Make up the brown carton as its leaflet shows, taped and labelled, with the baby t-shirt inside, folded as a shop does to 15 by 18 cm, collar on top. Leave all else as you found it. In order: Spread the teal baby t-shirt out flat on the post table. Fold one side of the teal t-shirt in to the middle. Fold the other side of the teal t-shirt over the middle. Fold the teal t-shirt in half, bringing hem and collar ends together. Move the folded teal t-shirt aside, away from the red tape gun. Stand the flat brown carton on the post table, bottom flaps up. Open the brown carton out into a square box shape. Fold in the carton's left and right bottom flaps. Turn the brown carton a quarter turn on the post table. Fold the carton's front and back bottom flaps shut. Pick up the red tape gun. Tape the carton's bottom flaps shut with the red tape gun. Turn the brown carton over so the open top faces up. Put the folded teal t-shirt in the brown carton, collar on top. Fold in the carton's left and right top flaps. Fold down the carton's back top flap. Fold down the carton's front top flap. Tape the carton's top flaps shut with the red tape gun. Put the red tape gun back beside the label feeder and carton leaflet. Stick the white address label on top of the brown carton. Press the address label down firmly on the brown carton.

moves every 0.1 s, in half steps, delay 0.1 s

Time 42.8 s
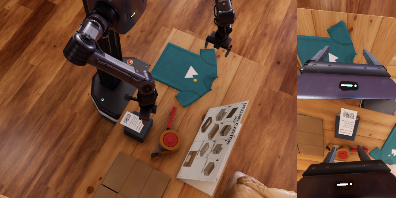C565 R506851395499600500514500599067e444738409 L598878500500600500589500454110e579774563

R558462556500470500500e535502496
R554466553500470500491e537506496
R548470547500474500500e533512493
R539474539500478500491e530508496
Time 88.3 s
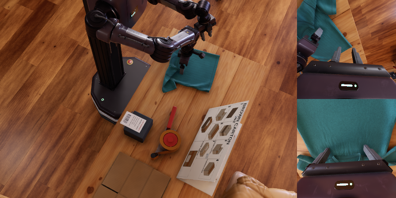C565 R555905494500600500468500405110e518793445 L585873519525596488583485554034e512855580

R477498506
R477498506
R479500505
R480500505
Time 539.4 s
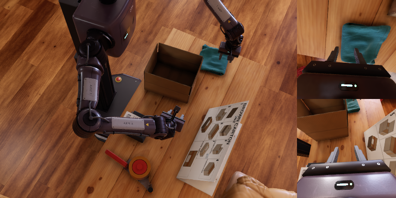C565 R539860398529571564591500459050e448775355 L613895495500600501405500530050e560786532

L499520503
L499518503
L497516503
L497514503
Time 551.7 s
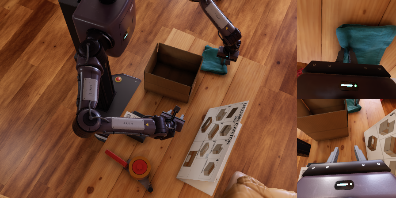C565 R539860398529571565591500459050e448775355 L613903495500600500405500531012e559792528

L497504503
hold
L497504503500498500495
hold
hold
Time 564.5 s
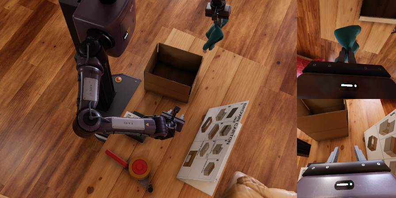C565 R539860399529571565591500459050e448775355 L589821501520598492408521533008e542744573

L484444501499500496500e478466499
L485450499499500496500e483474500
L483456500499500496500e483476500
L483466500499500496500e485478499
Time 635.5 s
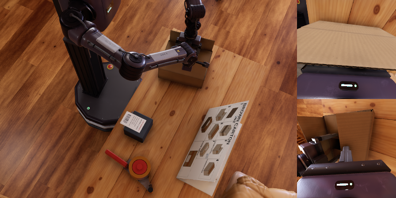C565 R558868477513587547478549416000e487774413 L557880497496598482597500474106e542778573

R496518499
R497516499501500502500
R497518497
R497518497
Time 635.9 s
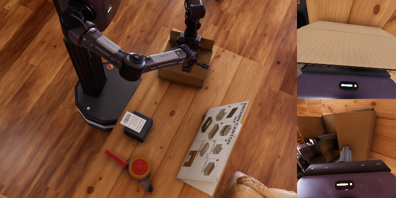C565 R558871477513587548478550416000e487776414 L557880497496598482597500474106e542778573

R495518498
R495518498
R494520496
R494520496
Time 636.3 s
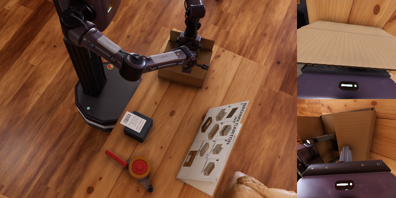C565 R558873477513587548478550416000e488777415 L557880497496598482597500474106e542778573

R496520495
R495518493
R495516493
R495514493
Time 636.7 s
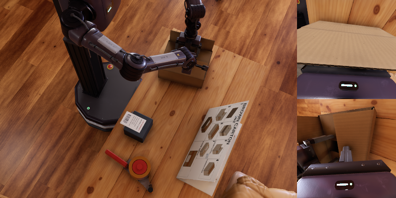C565 R558875477513586549478550416000e488778415 L557880497496598482597500474106e542778573

hold
hold
hold
L496500506
R494508494 L496496506
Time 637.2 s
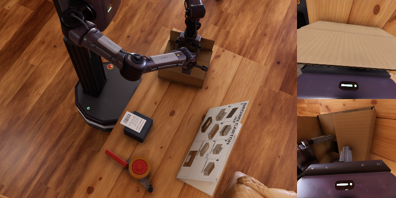C565 R558875477513586549478550416000e488779416 L557880497496598482597500474106e542778573

R494510494 L496490506
R494512494 L496484506
R494512494 L496474501
R495512493 L497468499
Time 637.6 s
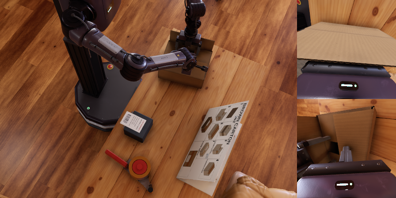C565 R558876477513587548478550416000e488779416 L557877498496598483597500474106e542776575

R495514493 L496466499e503478501
R494512494 L497464499
R494510494 L498462501
L496460501
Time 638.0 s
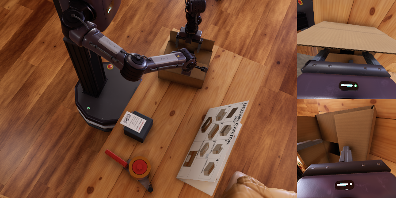C565 R558878477513587548478550416000e488780416 L557869498496598483597500474106e542772576

R496508495 L496458501
L496458501
L498462501
L498466501
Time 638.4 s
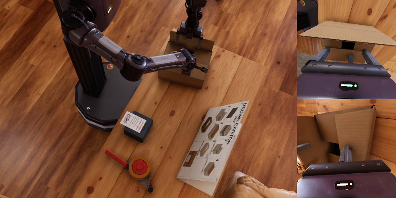C565 R558878477513587548478550416000e488780416 L557860499496598483597500474106e542768578

L496468501
L497472503
L499476503
L497480503502502499497
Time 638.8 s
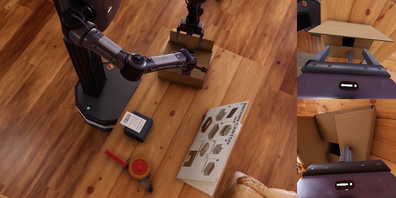C565 R558878477513587548477550416000e488780416 L557854500496598483597500474106e541765580

L497484503501506497500
L495486504502512495500
L494486508506518492500
L493486509507522489500
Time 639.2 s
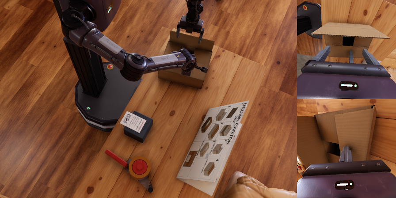C565 R558878477513587548477550416000e488780416 L556851501498599486594497466103e541763580

L493486509506528487497
L491488512508532487500e501482491
L494490513508532487497e500476489
L493492511508534487500e500482489
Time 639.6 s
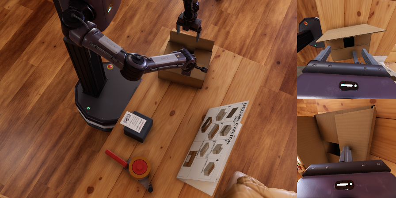C565 R558878477513587548478550416000e488780416 L555849503505599491583491445097e541759580

L493492511510534486497
L493492509508532487500
L494496506508530487497
L494498508508528487500
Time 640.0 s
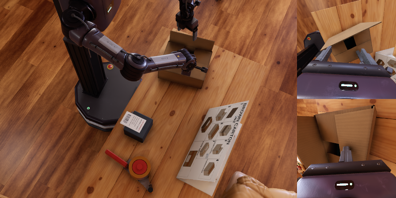C565 R558878477513587548478550416000e488780416 L554847505512599494568487428091e541757579

L496498506506528487497
L495500504506530487500
L496502506508530487497
L496502506508532487500
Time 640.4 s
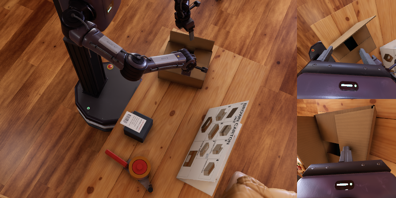C565 R558878477513587548478550416000e488780416 L554848507522597496546486412085e541755579

L495502504508532487497
L495502504508532487500
L495504504510534486497e501492496
L497504503507532485500
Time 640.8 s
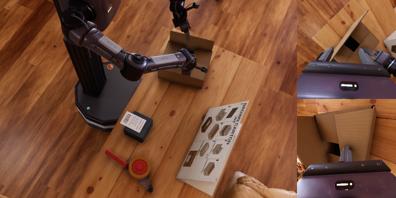C565 R558878477513587548478550416000e488780416 L553849508531595495521488403079e541754578

L496502501507532485497
L496502501508530487500
L494504502507528489497
L496504501507528489500
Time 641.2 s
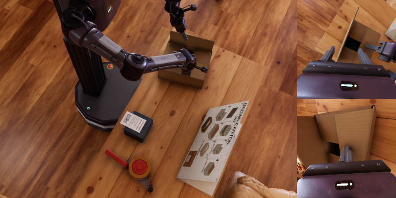C565 R558878477513587548478550416000e488780416 L553850509539592492497493400073e541754579

L496502501507524489497
L496502501505522490500
L496502499504518492497
L496502501504514492500e499494498
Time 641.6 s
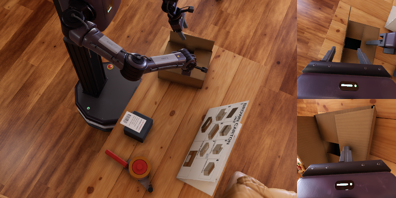C565 R558878477513587548478550416000e488780416 L552850509544589489480498402067e540754580

L497502499502510495497
L497500499501506497500
L497498499502502499497
hold
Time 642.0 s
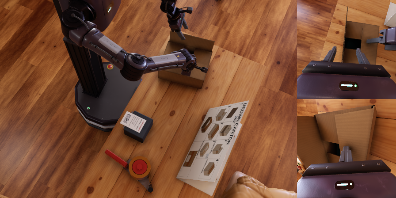C565 R558878477513587548478550416000e488780416 L552851509546588488474500403061e540753579

L497498499500500500497
hold
L497498499500500500497
R496506495 L497498499
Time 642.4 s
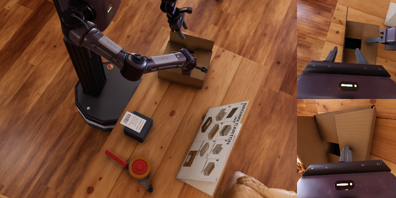C565 R558878477513587548478550416000e488780416 L552851509545588488474500403055e540753579

R496508495
R496510495
hold
R496512495
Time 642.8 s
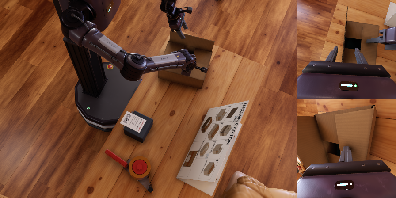C565 R558879477513587548478550416000e488780417 L552851509545588488474500403055e540753579

hold
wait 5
L497502499
L497506499
L498510501
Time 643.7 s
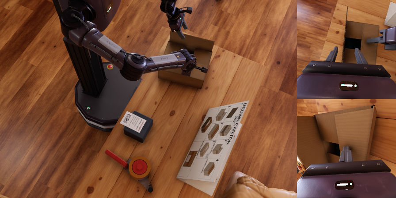C565 R558879477513587548478550416000e488781417 L552851509545588488474500403055e541753579

L498510501
L497510499
L497510499
L497512499
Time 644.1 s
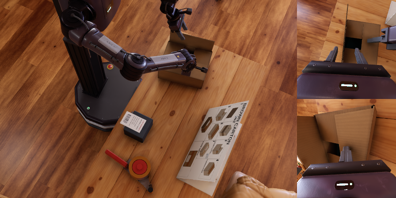C565 R558879477513587548478550416000e488781417 L552853509545588488474500403055e541754579

L498510501
L496510501
L496510499
L497510499
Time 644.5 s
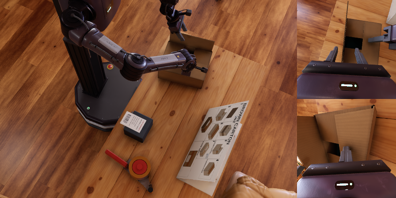C565 R558879477513587548478550416000e488781417 L552856510545588488474500403055e541756578

L497510499
L497510499
L497510499
L497510499
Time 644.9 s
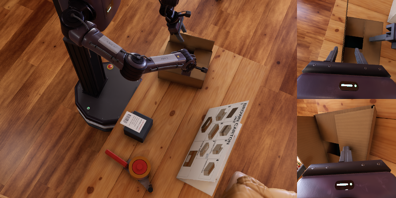C565 R558879477513587548478550416000e488781417 L551859509545588488474500403055e541758577

L497508497
L495506493
L495502491
L496500489
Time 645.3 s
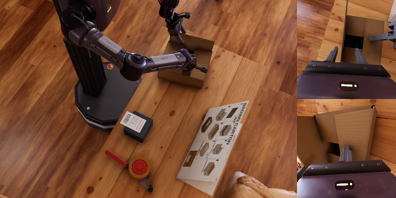C565 R558879477513587548478550416000e488780417 L551860509545588488474500403055e542759576

L495500487
L494500487
L494500489
L496500489
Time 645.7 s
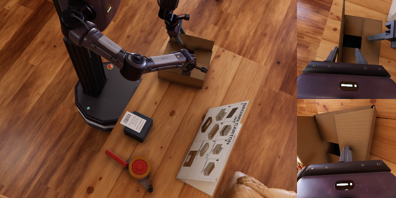C565 R558879477513587548478550416000e488781417 L550860506545588488474500403055e542759574

L496500489
L495500487
L495500485
L495500485
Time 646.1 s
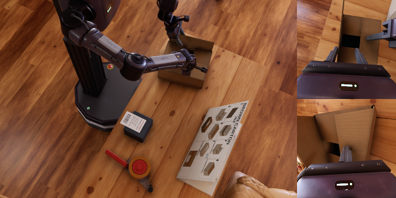C565 R558879477513587548478550416000e488780417 L549861504546588488474501403055e543760570

L495498485
L495498485
L497498484
L496500482
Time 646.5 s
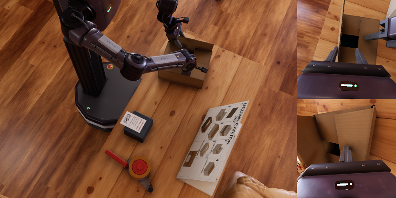C565 R558879477512587548478550416000e488780417 L549861502545588489474501403056e543760567

L496500482
L496502482
L496502482
L496502482
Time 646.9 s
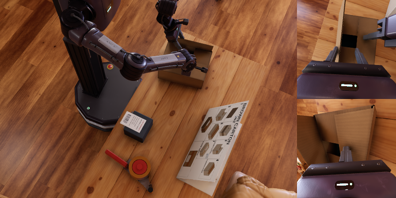C565 R558879477512587548478550416000e488780417 L548861500545588489475501403056e543761565

L496504482
L496504482
L497504484
L497506484
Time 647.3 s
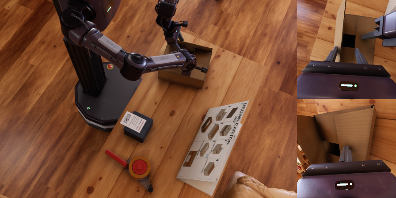C565 R558879477513587548478550416000e488780417 L547862498545588489475501403056e543762562

L499506484
L499506485
L497508486
L497510486
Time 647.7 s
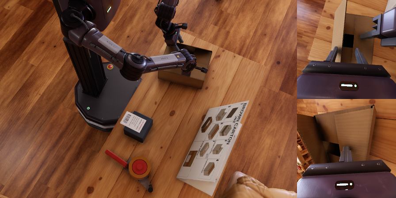C565 R558879477513587548478550416000e488780417 L547864496545588489475501403055e543763559

L498510488
L499510490
L499510490
L499510490
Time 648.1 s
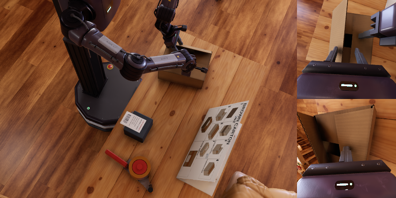C565 R558879477513587548478550416000e488780417 L546865494546588489475501403055e543764558

L499512490
L499512492
L500512494e500502494
L500514494
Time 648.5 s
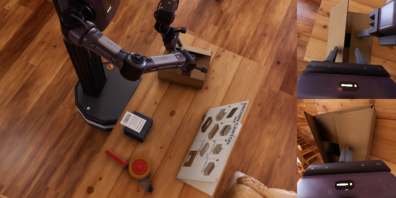C565 R558879477513587548478550416000e488780417 L546867492546588489475501403055e543766555

L497514492
L498514494
L499514496
L499514496
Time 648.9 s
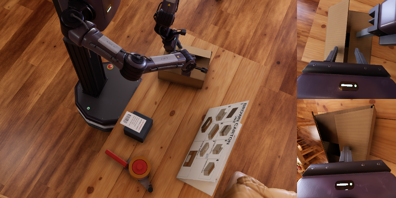C565 R558879477513587548478550416000e488780417 L546870491546588489474501403055e543767554

L499514498
L500514500
L500516500
L501516502
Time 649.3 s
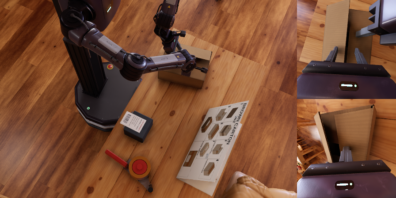C565 R558879477513587548478550416000e488780417 L546872490546588488474500403055e543769553

L501516502
L499516503
L499516503
L499516504
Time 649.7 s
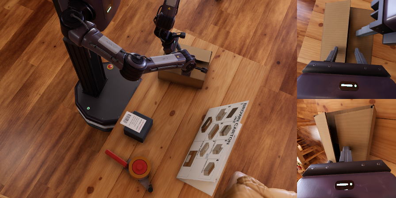C565 R558879477513587548478550416000e488780417 L546874489546588488474500403055e543770552

L499514504
L500514506500500500500
L500514506
L499512504
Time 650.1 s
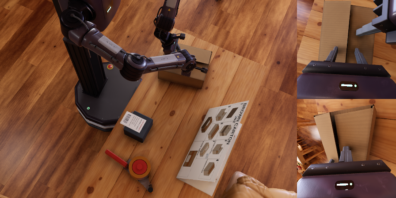C565 R558879477513587548478550416000e488780417 L546877489546588488474500403055e543771552

hold
hold
hold
L499506504
L499508504
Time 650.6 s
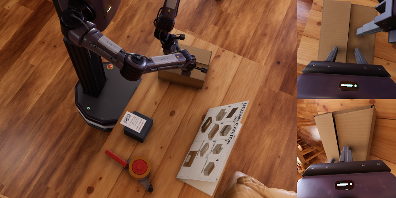C565 R558879477513587548478550416000e488780417 L546877489546588488474500403055e543772552

hold
L499506504
L499508504
hold
